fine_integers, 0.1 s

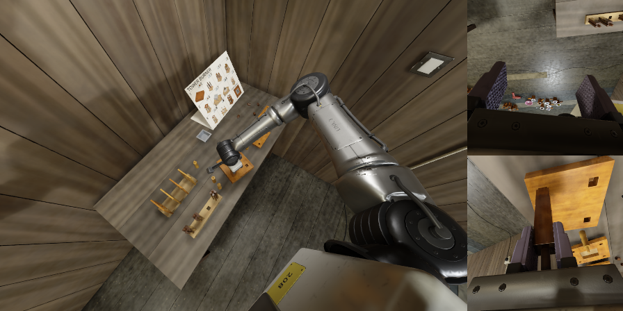R 436 -231 957, -1 -14 -99, 100 -5 0, 24. L 352 380 1466, 0 0 -100, 0 -100 0, 94. Base. Head -40 63. Camera 208 -41 1652, 35 -29 -89, -65 -76 0
43609,-23128,95739,22004,20986,-1557,2366,35176,38032,146647,31413,-3,-5,9400,0,0,0,-7012,10979

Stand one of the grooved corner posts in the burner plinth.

43610,-23127,95232,22000,20985,-1551,1,35182,38027,146649,31413,-3,-4,9400,-2,2,-1,-6997,10978
